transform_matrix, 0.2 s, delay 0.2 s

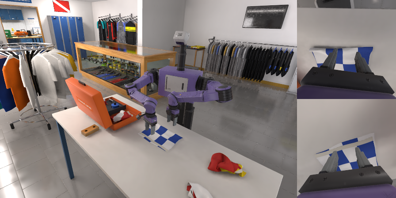R 522 -8 86, -1 0 -100, -38 -92 0, 55. L 331 74 84, 0 1 -100, 40 92 1, 55. Base. Camera 1374 487 776, -78 -47 -41, -52 85 2
right matrix: 0.924 -0.383 -0.008 0.522 -0.383 -0.924 0.002 -0.008 -0.009 0.001 -1.000 0.086; gripper: 0.055
left matrix: -0.919 0.395 0.001 0.331 0.395 0.919 0.006 0.074 0.002 0.006 -1.000 0.084; gripper: 0.055
base: 0.000 0.000 0.000

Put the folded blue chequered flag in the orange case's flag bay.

right matrix: 0.971 -0.240 -0.001 0.543 -0.240 -0.971 0.003 0.007 -0.002 -0.002 -1.000 0.080
left matrix: -0.971 0.238 0.000 0.330 0.238 0.971 0.004 0.060 0.001 0.004 -1.000 0.080
